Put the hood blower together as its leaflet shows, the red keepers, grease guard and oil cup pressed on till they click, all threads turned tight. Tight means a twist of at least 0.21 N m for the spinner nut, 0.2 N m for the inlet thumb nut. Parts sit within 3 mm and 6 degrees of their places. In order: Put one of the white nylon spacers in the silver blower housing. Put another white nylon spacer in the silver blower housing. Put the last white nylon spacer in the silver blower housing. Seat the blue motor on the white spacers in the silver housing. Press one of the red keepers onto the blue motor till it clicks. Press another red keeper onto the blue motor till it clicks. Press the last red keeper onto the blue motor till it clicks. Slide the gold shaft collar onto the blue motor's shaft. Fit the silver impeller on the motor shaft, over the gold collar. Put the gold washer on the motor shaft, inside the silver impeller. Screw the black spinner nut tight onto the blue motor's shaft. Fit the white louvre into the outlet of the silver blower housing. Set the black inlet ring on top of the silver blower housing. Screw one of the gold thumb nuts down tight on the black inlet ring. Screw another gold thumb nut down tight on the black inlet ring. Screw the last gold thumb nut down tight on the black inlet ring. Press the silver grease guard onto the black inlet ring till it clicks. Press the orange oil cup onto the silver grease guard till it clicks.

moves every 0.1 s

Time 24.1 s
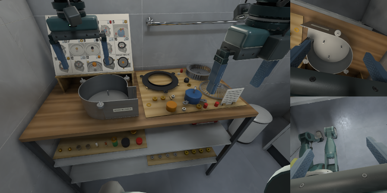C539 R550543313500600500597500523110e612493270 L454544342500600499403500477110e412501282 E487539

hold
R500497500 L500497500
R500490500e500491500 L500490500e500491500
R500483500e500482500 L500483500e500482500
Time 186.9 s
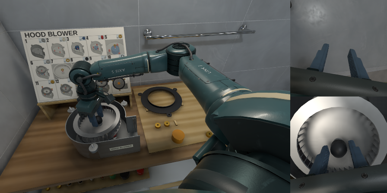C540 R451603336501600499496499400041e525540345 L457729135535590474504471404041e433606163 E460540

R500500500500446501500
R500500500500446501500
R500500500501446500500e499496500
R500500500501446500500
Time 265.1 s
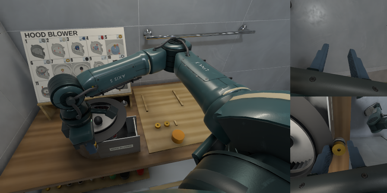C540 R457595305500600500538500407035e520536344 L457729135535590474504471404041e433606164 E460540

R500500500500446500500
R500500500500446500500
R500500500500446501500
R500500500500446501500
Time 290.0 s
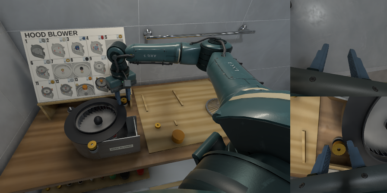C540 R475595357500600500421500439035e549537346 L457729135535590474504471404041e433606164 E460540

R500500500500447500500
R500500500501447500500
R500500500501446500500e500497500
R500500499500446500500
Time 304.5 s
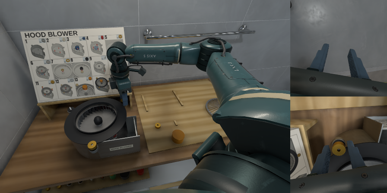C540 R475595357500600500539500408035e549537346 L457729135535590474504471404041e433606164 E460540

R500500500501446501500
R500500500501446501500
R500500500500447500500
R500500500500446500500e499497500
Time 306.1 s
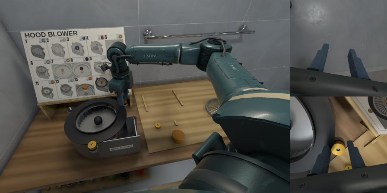C540 R475595357500600500533500594035e549537346 L457729135535590474504471404041e433606164 E460540

R500500500500538500500
R501500501500548500500
R501500501500552500500
R501500501499553499500
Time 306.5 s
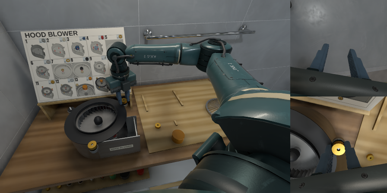C540 R475595357500600500586500550025e549538346 L457729135535590474504471404041e434606164 E460540

R501500501499553500500e499497499
R500500501500553500500
R501500501500553500500
R501500501499553500500
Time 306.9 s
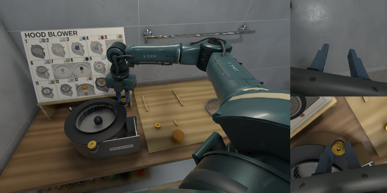C540 R475595357500600500596500473025e549537346 L457729135535590474504471404041e433606164 E460540

R501500501499554500500
R501500501499554500500
R501500501499553499500e500497500
R501500501499553499500
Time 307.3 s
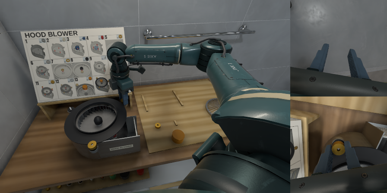C540 R475595357499600500556500417025e549537346 L457729135535590474503471404041e433606164 E460540

R501501500499554499500
R501501500499553499500
R501501500499553499500
R501501500499553500500
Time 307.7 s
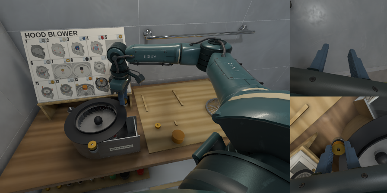C540 R475595357500600501470501405025e549538346 L457729135535590474504471404041e434606164 E460540

R501501500499553500500e500498499
R501501500499553500500
R501501500498553500500
R501501500498553500500
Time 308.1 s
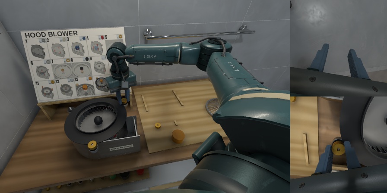C540 R475595357500600501411500455025e549537346 L457729135535590474504471404041e433606164 E460540

R501501500499553500500
R501501500499553500500
R501501500499554500500e501497500
R501501500499554500500
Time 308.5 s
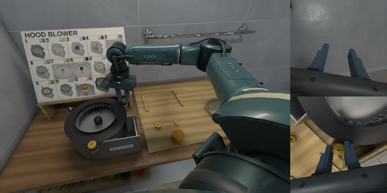C540 R475595357500600500406500533025e549537346 L457729135535590474504471404041e433606164 E460540

R501501500500553500500
R501501500499553500500
R501501500499553500500
R501501500499549500500
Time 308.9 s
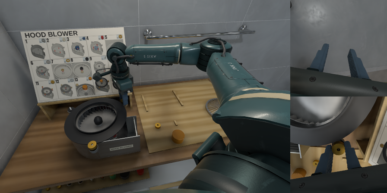C540 R475595357500600501458499591025e549537346 L457729135535590474504471404041e434606164 E460540

R501501500499531500500
hold
hold
hold
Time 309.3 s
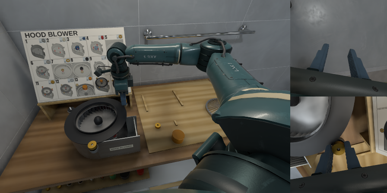C540 R475595357500600501485499599025e549538346 L457729135535590474504471404041e434606164 E460540

R500501500500495500510
R500501500500486500500
R501501500500469500500e500497499
R501501500500454500500
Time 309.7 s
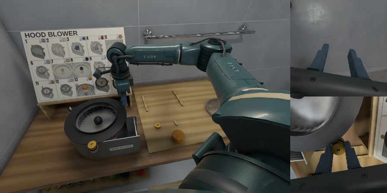C540 R475595357500600501462499593025e549537346 L457729135535590474504471404041e433606164 E460540

R500501500500447500500
R499499501501446500500
R499499500501446500500
R500500500500446500500
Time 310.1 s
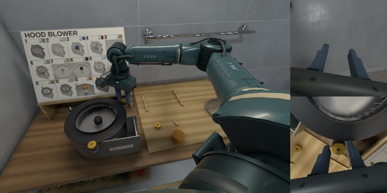C540 R475595357500600501407500537035e549537346 L457729135535590474504471404041e433606163 E460540

R500500500500446500500e501498500
R500500500500446501500
R500500500501446501500
R500500500501446500500
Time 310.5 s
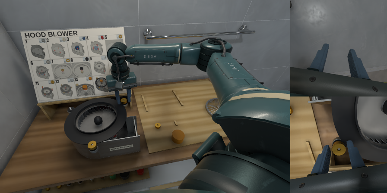C540 R475595357499600500409500458035e550537346 L457729135535590474504471404041e433606164 E460540

R500500500501446500500
R500500500500446500500
R500500500500446500500e500497499
R500500500500446500500
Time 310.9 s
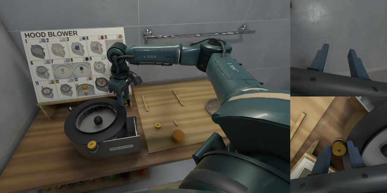C540 R475595357500600500469500405035e549537346 L457729135535590474504471404041e433606163 E460540

R500500500501446500500
R500500500501446500500
R500500500500446500500
R500500500500446500500
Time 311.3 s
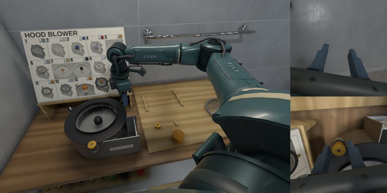C540 R475595357500600500539500408035e549538346 L457729135535590474504471404041e433606163 E460540

R500500500500446500500e500498500
R500500500500446500500
R500500500500446500500
R500500500500445500500
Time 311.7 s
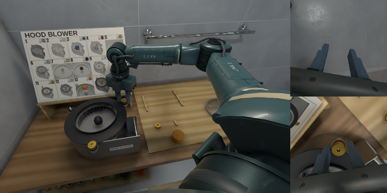C540 R475595357500600500597500474035e549538346 L457729135535590474504471404041e433606164 E460540

R500500500500446500500
R500500500501446501500
R500500500501446501500e501497500
R500500500500446500500
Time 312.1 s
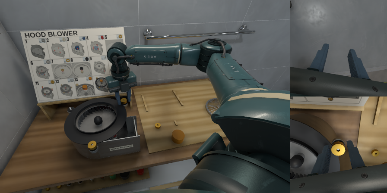C540 R475596357500600500585500553035e549538346 L457729135535590474504471404041e433606164 E460540

R500500500500446500500
R500500500500450500500
R500500500501469500500
R500500500501489500500
